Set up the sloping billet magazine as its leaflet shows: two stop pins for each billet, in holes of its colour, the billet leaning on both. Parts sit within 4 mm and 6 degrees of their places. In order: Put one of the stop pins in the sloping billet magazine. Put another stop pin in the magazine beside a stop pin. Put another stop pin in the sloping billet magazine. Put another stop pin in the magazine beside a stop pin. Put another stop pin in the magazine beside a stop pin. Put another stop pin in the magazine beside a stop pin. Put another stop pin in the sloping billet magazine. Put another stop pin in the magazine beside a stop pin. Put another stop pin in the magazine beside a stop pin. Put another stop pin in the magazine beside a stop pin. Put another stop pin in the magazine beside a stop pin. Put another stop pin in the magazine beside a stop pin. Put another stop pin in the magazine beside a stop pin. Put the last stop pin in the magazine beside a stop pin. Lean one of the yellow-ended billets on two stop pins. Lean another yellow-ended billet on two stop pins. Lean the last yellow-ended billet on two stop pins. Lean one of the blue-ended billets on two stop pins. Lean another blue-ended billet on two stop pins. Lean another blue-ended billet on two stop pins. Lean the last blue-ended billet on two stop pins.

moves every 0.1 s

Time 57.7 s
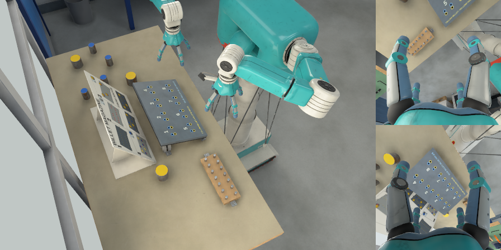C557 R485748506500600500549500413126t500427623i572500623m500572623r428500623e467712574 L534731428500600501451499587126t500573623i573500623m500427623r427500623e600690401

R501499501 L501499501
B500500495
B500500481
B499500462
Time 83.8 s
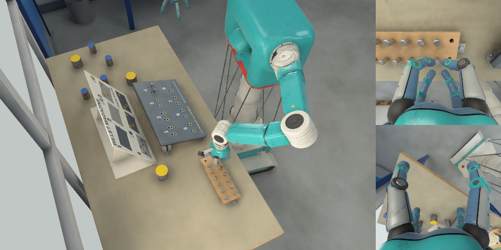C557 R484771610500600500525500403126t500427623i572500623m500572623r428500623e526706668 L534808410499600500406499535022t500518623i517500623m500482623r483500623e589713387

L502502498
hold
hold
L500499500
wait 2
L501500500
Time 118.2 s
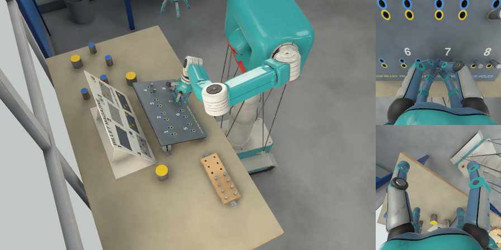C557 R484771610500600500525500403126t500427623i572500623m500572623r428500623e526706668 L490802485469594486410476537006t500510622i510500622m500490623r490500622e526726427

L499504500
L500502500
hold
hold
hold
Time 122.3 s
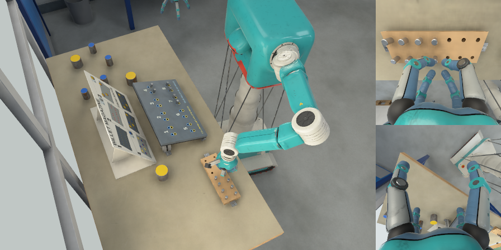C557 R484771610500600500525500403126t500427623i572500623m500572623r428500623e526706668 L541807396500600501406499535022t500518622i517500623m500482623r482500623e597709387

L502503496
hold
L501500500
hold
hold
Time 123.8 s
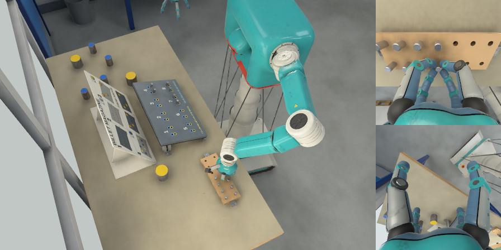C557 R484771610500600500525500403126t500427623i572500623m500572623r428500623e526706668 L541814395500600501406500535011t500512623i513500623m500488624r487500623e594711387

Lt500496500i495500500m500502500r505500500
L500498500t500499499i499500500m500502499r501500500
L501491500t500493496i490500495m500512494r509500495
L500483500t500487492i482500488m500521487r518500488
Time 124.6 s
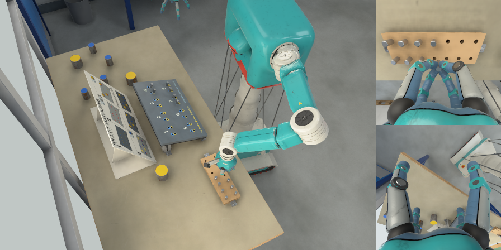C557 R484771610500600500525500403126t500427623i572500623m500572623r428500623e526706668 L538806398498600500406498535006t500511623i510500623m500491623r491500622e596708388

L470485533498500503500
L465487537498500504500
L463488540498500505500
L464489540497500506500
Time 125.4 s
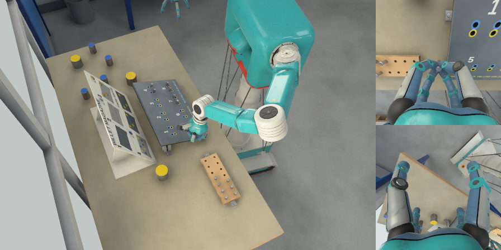C557 R484771610500600500525500403126t500427623i572500623m500572623r428500623e526706668 L506796431483598493407487536006t500511623i510500623m500491623r491500622e565711393

L464488541498500507500e459504521
L465488540497500507500e460502524
L465489541497500506500
L466490541498500505500
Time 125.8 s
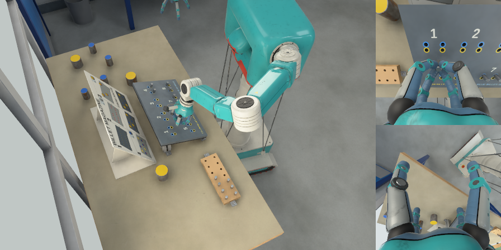C557 R484771610500600500525500403126t500427623i572500623m500572623r428500623e526706668 L490792449474596488409480536006t500511623i510500623m500491623r491500622e547713404

L468493538498500505500
L472496533498500504500
L479499524499500503500
L486501515
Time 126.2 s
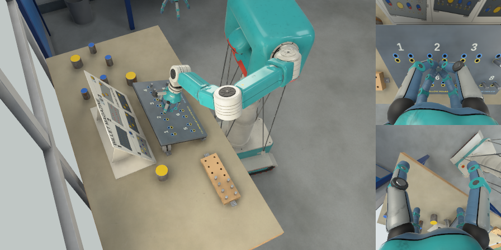C557 R484771611500600500525500403126t500427623i572500623m500572623r428500623e526706668 L477790463469594486410476537006t500511623i510500623m500491623r491500622e534715416

L493503507
L498502502
L500501501
Li477501484m501522485r520501487
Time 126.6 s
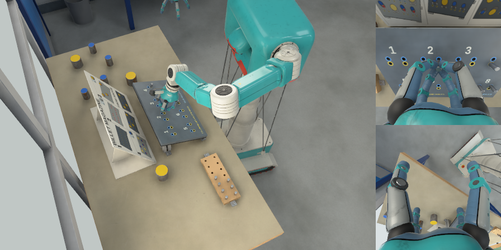C557 R484771610500600500525500403126t500427623i572500623m500572623r428500623e526706668 L474791464469594486410476537006t500511623i510500623m500491623r491500622e533716418

L500499500
hold
hold
hold
L501499500
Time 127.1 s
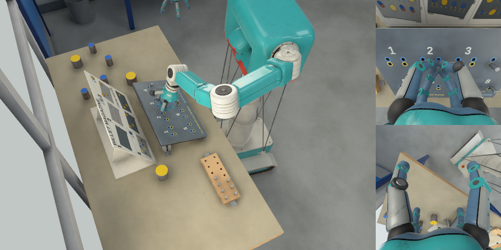C557 R484771610500600500525500403126t500427623i572500623m500572623r428500623e526706668 L474792464469594486410476537006t500511623i510500622m500491623r491500622e533717418

L500500500
L499502499
L499504499500501500500i477501484m501522485r520501487
L499505499i477501484m501522485r520501487
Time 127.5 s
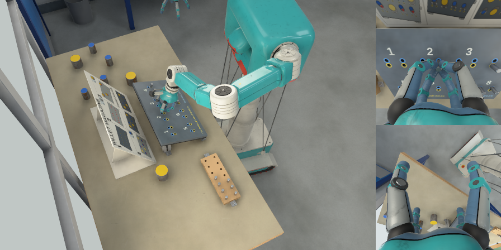C557 R484771610500600500525500403126t500427623i572500623m500572623r428500623e526706668 L474793464469594486410476537006t500511623i510500622m500491623r491500622e532717418

L499504499i477501484m501522485r520501487
L499502500i477501484m501522485r520501487
L500500500i477501484m501522485r520501487
Lt500483489i477501484m501522485r520502487
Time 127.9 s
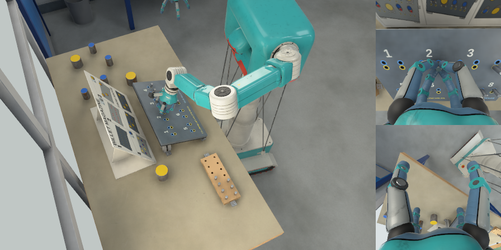C557 R484771610500600500525500403126t500427623i572500623m500572623r428500623e526706668 L473795464469594486411476537006t500511623i510500622m500491623r491500622e532719418

Li477502484m501522485r520502487
Li477502484m501522485r520502487
L500501500i477502484m501522485r520502487
L499503500i477502484m501522485r520502487
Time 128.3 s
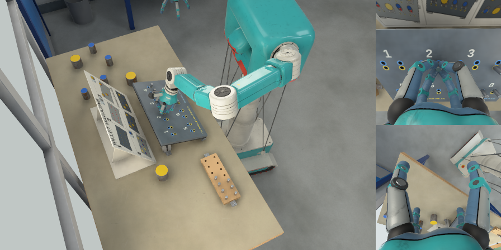C557 R484771610500600500525500403126t500427623i572500623m500572623r428500623e526706668 L473795464469594486410476537006t500511623i510500622m500491623r491500622e532719418

L499503500i477502484m501522485r520502487
L500501500t500487493i482501489m501517490r516501491
Lt500495498i494501497m500506497r506501497
L500499500t500501500i501500500m500499500r499500500
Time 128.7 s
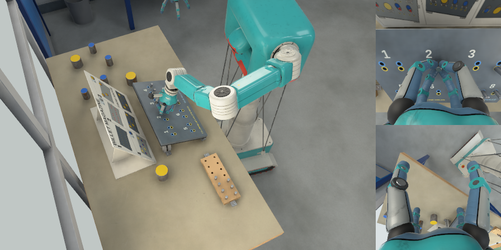C557 R484771610500600500525500403126t500427623i572500623m500572623r428500623e526706668 L473796464469594486411476537008t500511623i511500623m500490623r490500623e532719419

Lt500502500i502500500m500498500r498500500
Lt500503500i503500500m500497500r497500500
Lt500504500i504500500m500496500r496500500
Lt500505500i505500500m500494500r495500500
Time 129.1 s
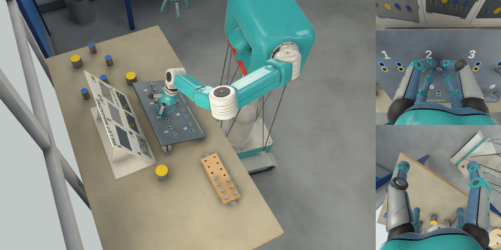C557 R484771610500600500525500403126t500427623i572500623m500572623r428500623e526706668 L473796464469594486411476537015t500515623i514500623m500487623r486500623e532719419

Lt500503500
L502495501
L504489501
L507485499e503488497
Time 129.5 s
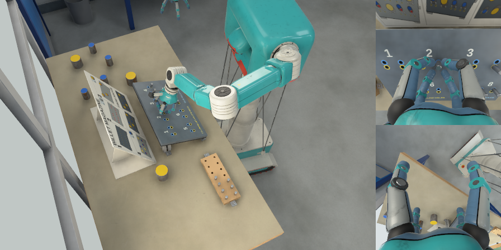C557 R484771610500600500525500403126t500427623i572500623m500572623r428500623e526706668 L474793464469594487411476537021t500517623i517500623m500483623r483500623e532718418

L509487495
L514492487
L521498475501500498500
L526503465502500497500
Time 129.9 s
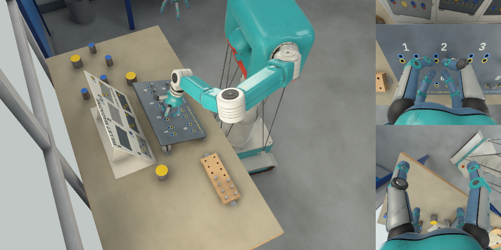C557 R484771610500600500525500403126t500427623i572500623m500572623r428500623e526706668 L481791456470595487410477537022t500517623i517500623m500482623r483500623e538715412

L529505460502500496500
L531507458502500495500
L532508458503500494500
L532509457503500494500e537494477
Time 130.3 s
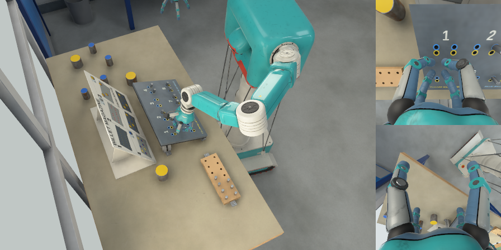C557 R484771610500600500525500403126t500427623i572500623m500572623r428500623e526706668 L495795438477597491409482536022t500517623i517500623m500482623r483500623e553714399

L531508457503500494500
L531507458503500494500
L532508458503500493500
L532508458502500493500
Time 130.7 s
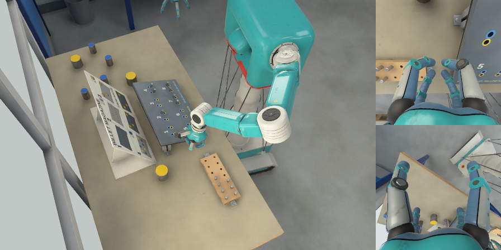C557 R484771610500600500525500403126t500427623i572500623m500572623r428500623e526706668 L509799419487599496407489536022t500517623i517500623m500482623r483500623e570712391

L532507458502500494500
L532507458503500494500
L531508458503500494500
L529508460502500494500
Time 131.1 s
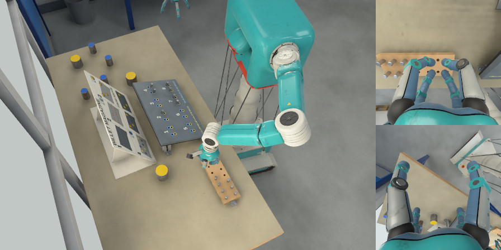C557 R484771610500600500525500403126t500427623i572500623m500572623r428500623e526706668 L523803401495600500406496535022t500517623i517500623m500482623r483500623e584711388

L526509464501500495500
L520510473501500497500
L513509483
L506506491e500500500
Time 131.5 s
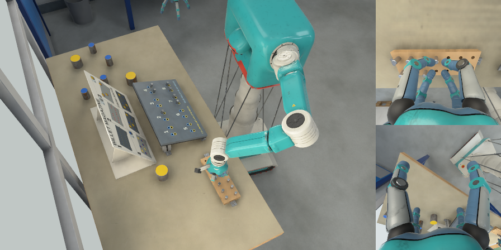C557 R484771610500600500525500403126t500427623i572500623m500572623r428500623e526706668 L531808391499600501406499535022t500517623i517500623m500482623r483500623e590712387

L503504496e498500500
L501502499e498501500
Le499501500
hold
L501499500
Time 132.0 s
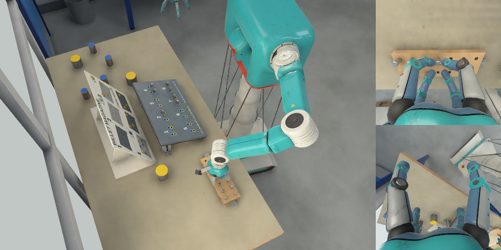C557 R484771610500600500525500403126t500427623i572500623m500572623r428500623e526706668 L531809390499600501406499535022t500517623i517500623m500482623r483500623e590712387

hold
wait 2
L500505500500499499500
L501510500t500495500i497500501m500505500r503500501
L501512500t500494500i496500500r504500500
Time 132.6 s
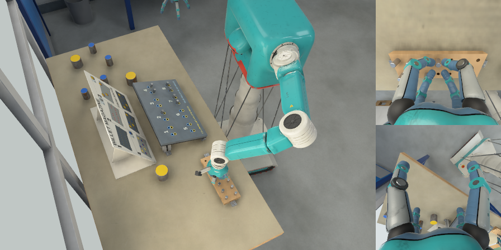C557 R484771610500600500525500403126t500427623i572500623m500572623r428500623e526706668 L531811390500600501406500534020t500516623i517500623m500483623r483500623e588713387

L501510500t500494500i495500500m500506500r505500500
L501505501t500494500i494500500m500506500r506500500
Lt500494500i495500500m500506500r505500500
Lt500500499i494500500m500501500r506500500
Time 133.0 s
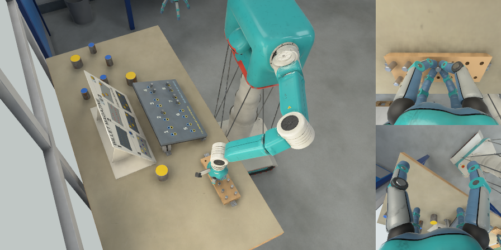C557 R484771610500600500525500403126t500427623i572500623m500572623r428500623e526706668 L531814390500600501406500534009t500510624i512500624m500488625r488500624e587714387

Lt500495497i495500497m500507496r505500497
L501498500t500488493i486500491m500517490r514500491
L500491500t500483490i478500485m500524484r522500485
L500483500t500482489i477500484m500526482r524500483
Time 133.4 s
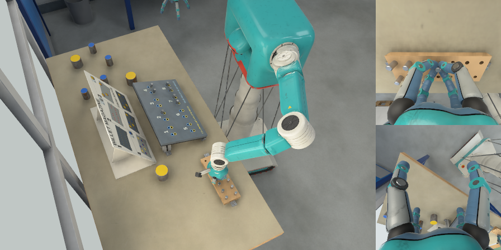C557 R484771610500600500525500403126t500427623i572500623m500572623r428500623e526706668 L531813390500600501406500534007t500509623i510500623m500489624r490500623e588714387

L499482503r523500484
L496484507
L488484517499500501500
L481483528498500503500
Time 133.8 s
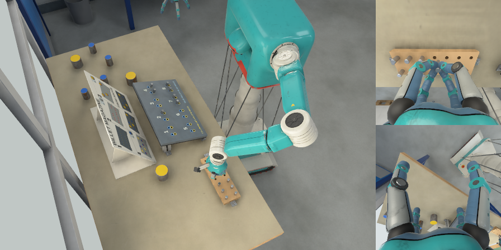C557 R484771610500600500525500403126t500427623i572500623m500572623r428500623e526706668 L529806394499600500406499534006t500508623i509500623m500489624r490500623e588711387

L474483537498500505500
L471484542498500505500e474497505
L469486544497501506500
L468486544497501507500
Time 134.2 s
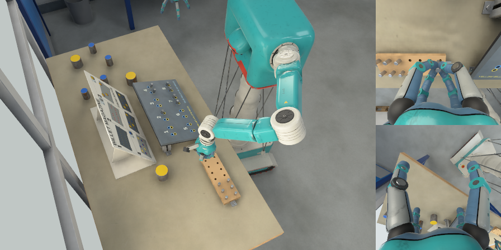C557 R484771610500600500525500403126t500427623i572500623m500572623r428500623e526706668 L516799411492600497407493535006t500508623i509500623m500489624r490500623e579710389

L468487544497500508500
L468487543497500508500
L468486543497500507500
L467487543497500507500e459500520
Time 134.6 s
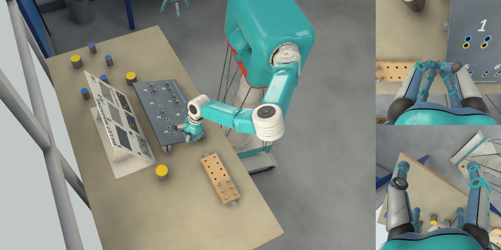C557 R484771610500600500525500403126t500427623i572500623m500572623r428500623e526706668 L501794430481598492408485536006t500508623i509500623m500489624r490500623e563712394

L466487543497500508500
L468489542497500507500
L470492540497500506500
L472494536498500505500
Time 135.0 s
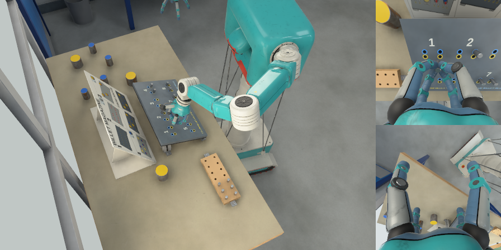C557 R484771610500600500525500403126t500427623i572500623m500572623r428500623e526706668 L486790448471595487410478537006t500508623i509500623m500489624r490500623e546712404

L479499525499500503500
L487503514
L494503507500500501500
L498502503
